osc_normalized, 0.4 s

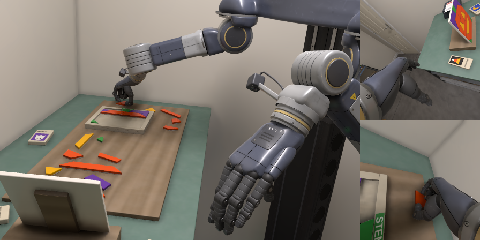R 174 -727 14, 0 0 -100, 24 -97 0, 17, tips 17 24 106, 17 69 108, 6 43 74, -10 40 66, -21 39 60. L 517 277 198, 0 0 -100, -100 0 0, 96, tips 15 12 123, 21 -106 124, 4 -106 125, -13 -107 122, -28 -104 102. Base. Camera 911 596 517, -58 -73 -35, -80 60 7

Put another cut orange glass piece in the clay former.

[0.000, 0.000, 0.000, 0.000, 0.000, 0.000, 0.95, 0.003, 0.016, -0.009, 0.008, -0.019, -0.013, 0.000, 0.000, -0.016, 0.000, -0.001, -0.010, 0.001, 0.003, -0.017, 0.000, 0.000, 0.000, 0.000, 0.000, 0.000, -1.00, 0.000, 0.000, 0.000, 0.000, 0.000, 0.000, 0.000, 0.000, 0.000, 0.000, 0.000, 0.000, 0.000, 0.000, 0.000, 0.000, 0.000, 0.000]
